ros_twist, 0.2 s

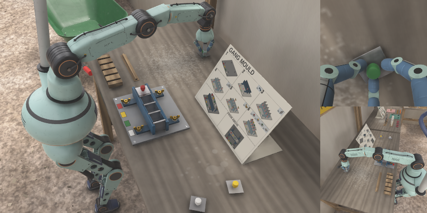R 707 107 31, 11 8 -99, 59 -81 0, 27, tips 0 -21 146, 19 11 146, -18 11 147. Base. Camera -88 -1179 1076, 27 66 -70, 92 -38 0

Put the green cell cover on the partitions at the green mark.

twist: {linear: {x: 0.004, y: 0.001, z: -0.001}, angular: {x: 0.00, y: 0.00, z: 0.00}}
gripper: {position: 0.019}
thumb: {thumb_x: 0.000, thumb_y: 0.011, thumb_z: 0.000}
index: {index_x: -0.008, index_y: -0.005, index_z: 0.000}
middle: {middle_x: 0.010, middle_y: -0.006, middle_z: 0.000}
cmd_vel: {linear: {x: 0.000, y: 0.000}, angular: {z: 0.00}}
